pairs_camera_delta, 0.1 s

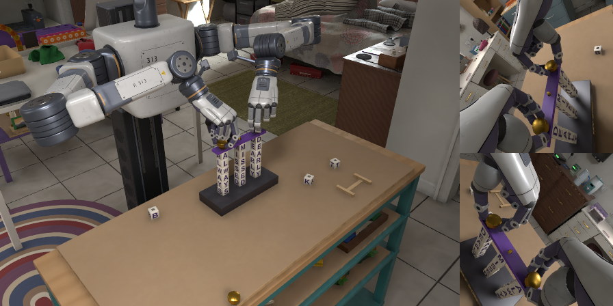R -19 -32 1082, 1 84 54, 92 20 -34, 19, tips 14 28 124, 25 60 126, 6 63 125, -9 40 59, -21 40 54. L 76 -78 1152, 2 84 54, 22 -53 82, 19, tips 17 -29 124, 23 -64 126, 6 -62 125, -10 -41 57, -22 -40 52. Base. Camera 1564, -1 -85 -53

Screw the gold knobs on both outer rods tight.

R: position x=-1 y=+1 z=-1 rotation rx=-0.2 ry=+20.9 rz=+13.8 grip=-15 thumb thumb_x=+5 thumb_y=+27 thumb_z=-10 index index_x=-4 index_y=-16 index_z=-7 middle middle_x=+0 middle_y=-14 middle_z=-7 ring ring_x=+0 ring_y=+1 ring_z=-2 little little_x=+0 little_y=+1 little_z=-2 | L: position x=+0 y=+0 z=+0 rotation rx=+0.3 ry=+20.9 rz=+13.8 grip=-15 thumb thumb_x=+0 thumb_y=-27 thumb_z=-10 index index_x=-2 index_y=+16 index_z=-5 middle middle_x=+0 middle_y=+13 middle_z=-5 ring ring_x=+0 ring_y=+0 ring_z=+0 little little_x=+0 little_y=-1 little_z=-1 | base forward=+0 left=+0 turn_left=+0.0
